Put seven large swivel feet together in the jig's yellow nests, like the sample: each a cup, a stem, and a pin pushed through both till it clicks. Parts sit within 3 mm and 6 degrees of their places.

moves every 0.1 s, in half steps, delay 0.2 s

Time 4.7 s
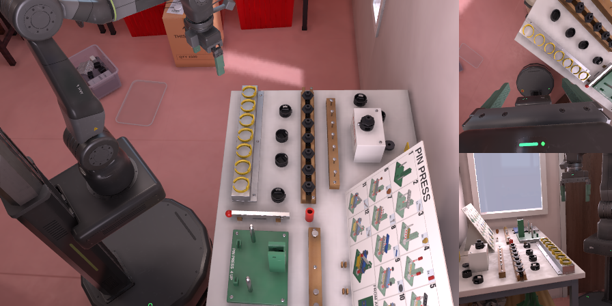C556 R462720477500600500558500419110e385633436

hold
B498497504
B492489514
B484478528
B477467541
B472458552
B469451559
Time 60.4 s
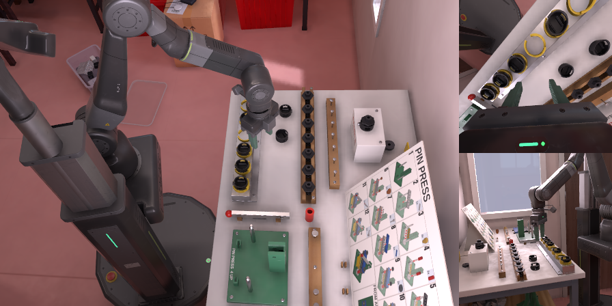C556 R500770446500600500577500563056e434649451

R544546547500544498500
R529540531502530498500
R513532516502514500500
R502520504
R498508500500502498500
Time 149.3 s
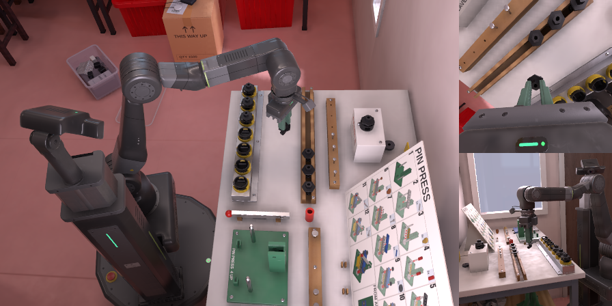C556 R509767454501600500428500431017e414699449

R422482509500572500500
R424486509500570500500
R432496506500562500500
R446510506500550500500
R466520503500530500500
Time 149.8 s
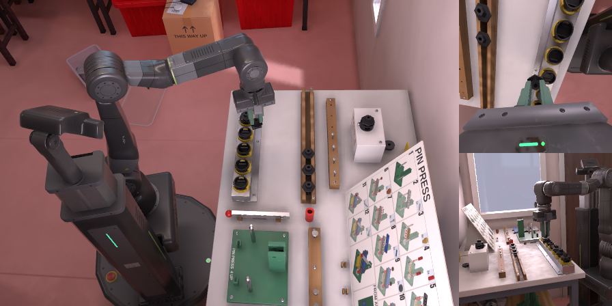C556 R489763456500600500401500490017e396694445

R484524503500512502500
R494514502500504502500
hold
hold
R500500498
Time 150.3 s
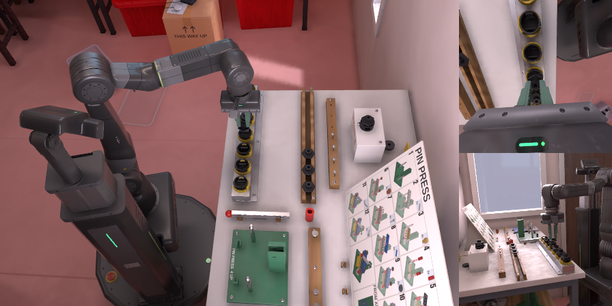C556 R483767456499600500400499510017e392694444

R500506498500500498500
R500514500
R498522500
R498524500
R498522500
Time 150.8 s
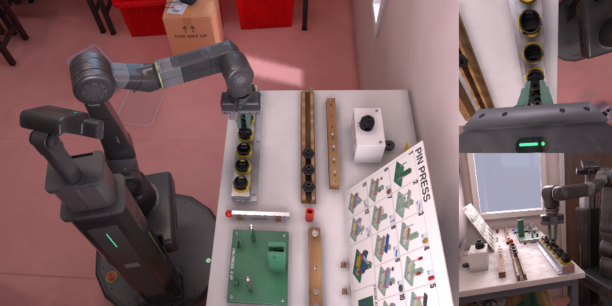C556 R483770456500600500400500510017e393694444

R498512500
hold
hold
R498500500500500500510
hold
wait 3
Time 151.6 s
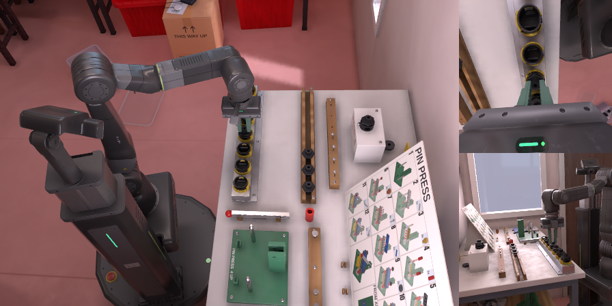C556 R483773456500600500400500510017e393694445

hold
R500490500
R502476500502500500500
R520468499508504498496
R550474496518510497500
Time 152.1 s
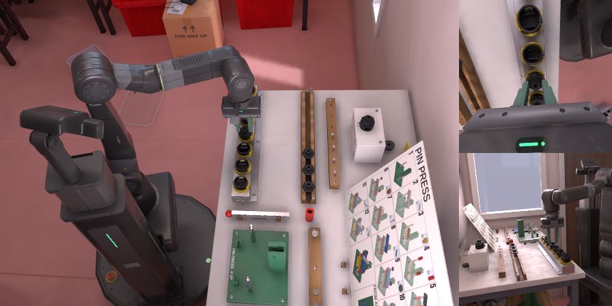C556 R483772456500600500400500510027e393694445

R582486493526516495500
R604498492534518493500
R614504492538520491500
R616506492538522489500
R616504492538522487500
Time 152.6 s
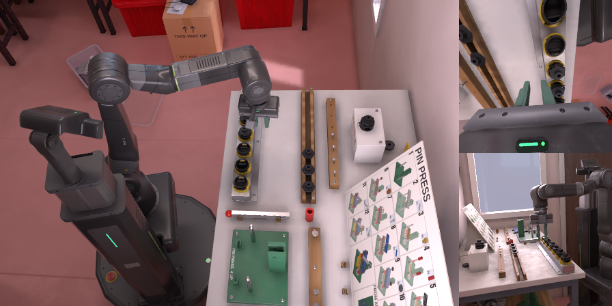C556 R506768455506597525403500523023e410698444

R616504492537522485500
R616506492537522485500
R616508492535522483500
R604510492531520483500
R584512495525518485500
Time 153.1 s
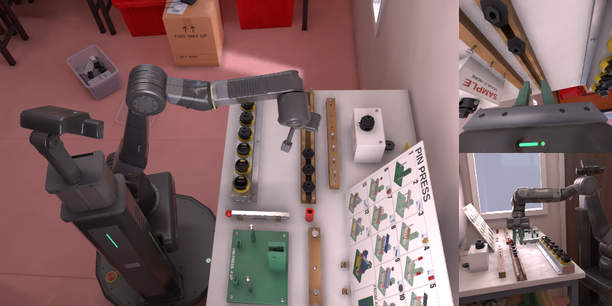C556 R538770453525581553409500542023e432707438

R558514498518512487500
R528518501510506494500
R508516502
R500508502502502498500
R498500502
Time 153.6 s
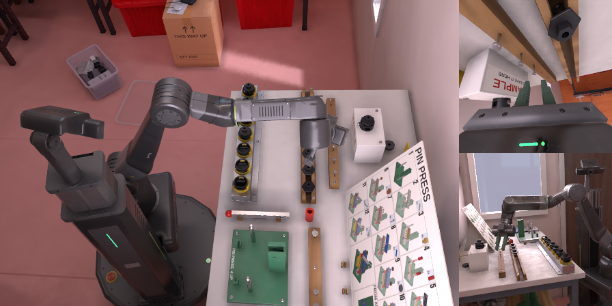C556 R551774452535571561414500551023e440712435

hold
hold
R496510500
R496518500
R496516502
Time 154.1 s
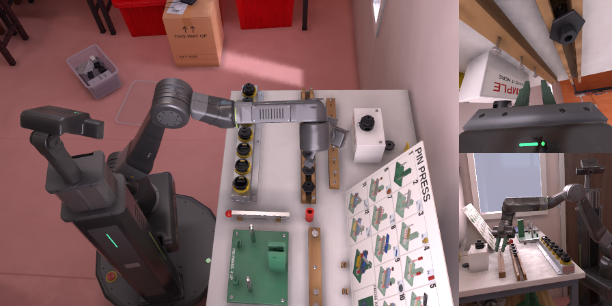C556 R551775452536570561414500551023e440712435

R498506502498498500478
hold
R498498502500500500500
hold
hold
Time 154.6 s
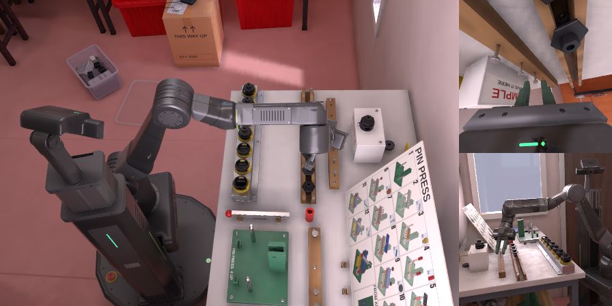C556 R551778452536571561414500550023e441713435

R498500500
R498496500
R498480500
R496460502
R492454502496496500500
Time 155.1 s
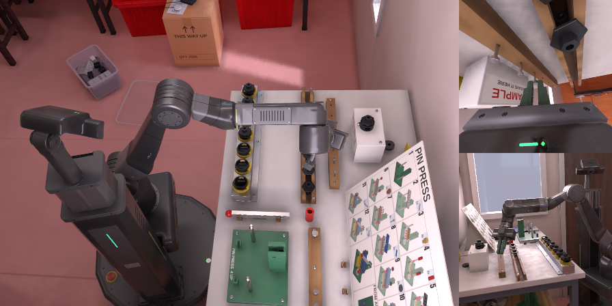C556 R551775452536571561414500551009e440712435

R484458503492490502500
R470470505486482506500
R454480506480472511500
R438488508472460513500
R426494509464452511500
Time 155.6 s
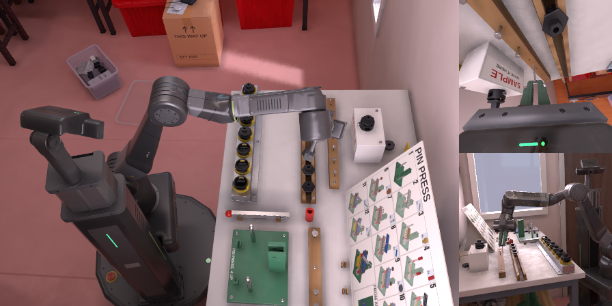C556 R545767452525578558408501539009e439711437

R418496509460448507500
R416496509458448505500
R418496509458448501500
R418498509458446499500
R418498509458446493500
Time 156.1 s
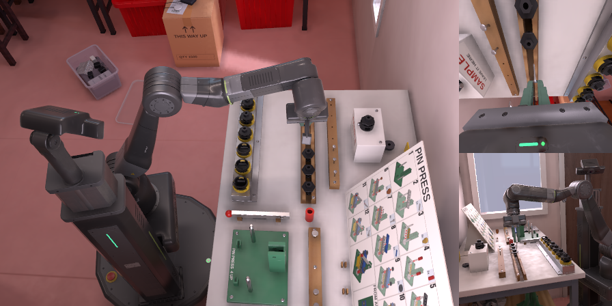C556 R525766454499595531400501493009e432707444

R418498509460448489500
R418496509461448485500
R418496507461448483500
R418496507465448479500
R418498507467448475500
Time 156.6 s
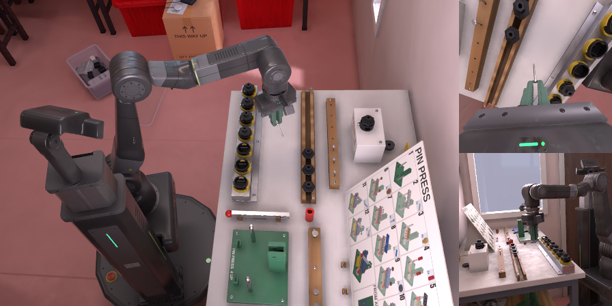C556 R503765455504600495415501447009e409698449

R418498507471450471500
R420496509473450469500
R420496507477448467500
R420498507481448467500
R420500507485450465500
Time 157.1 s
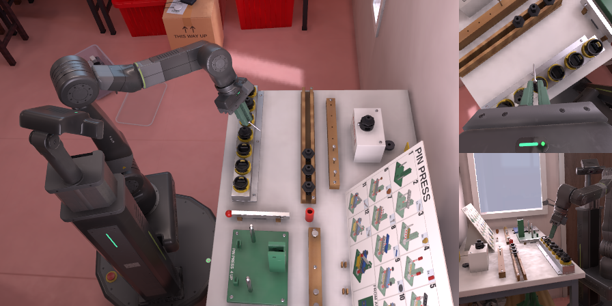C556 R480765457542588479455500411009e375693438

R422506507489452464500
R436522506493460470500
R452538504495470478500
R476556503498482488500
R494564502
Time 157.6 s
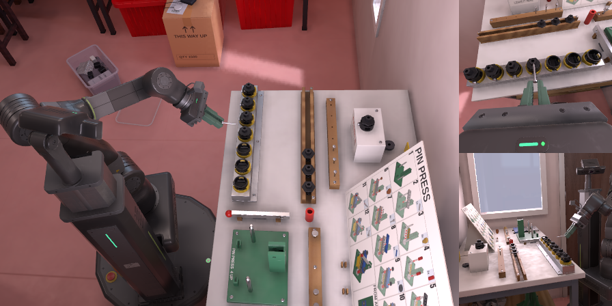C556 R464769458569572492488500401009e351699416

R508554502
R512532500
R508514498
R502504500
hold
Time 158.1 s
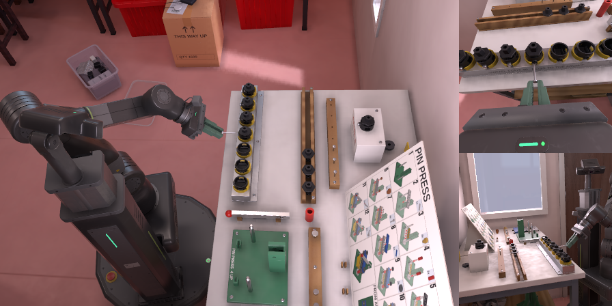C556 R465780458570571494491500400009e354697420

hold
hold
hold
R500500500
R502500500
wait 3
R502502500500500498500
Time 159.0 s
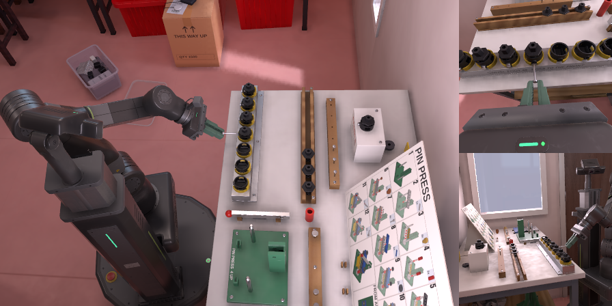C556 R465780458570571494491500400009e354697421

R504502500
R508502500
R512500500
R516500499
R518500499
hold
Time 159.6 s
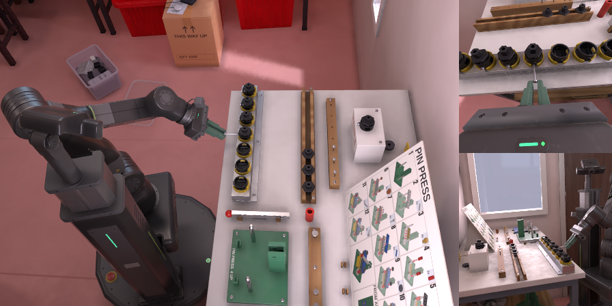C556 R467781458571570494491500400009e356696424

hold
hold
hold
hold
R514498500
R526498497
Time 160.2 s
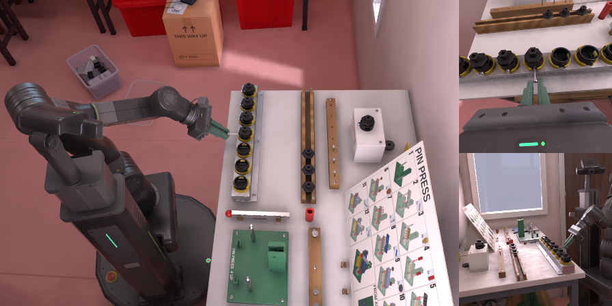C556 R469781458571570494491500400009e357696425

R530498497
R528498497500500500510
R522498499500500498507
hold
hold
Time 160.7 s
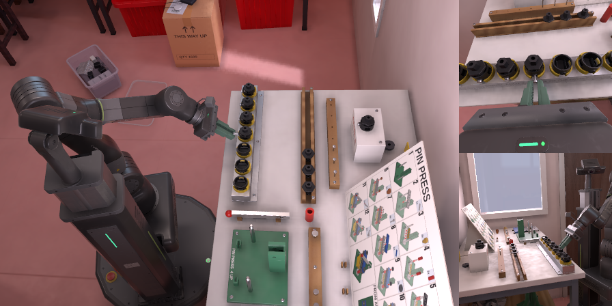C556 R474781457570571494491500400009e361695429

R504500500
hold
R498498500
R488500502
R478500503
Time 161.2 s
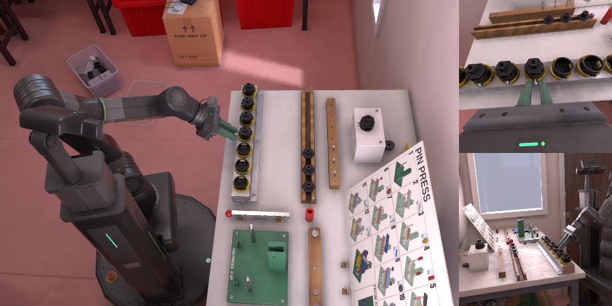C556 R475780457571570494491500400016e361695430

R480500503
R490500502
hold
hold
R498498500500500500484
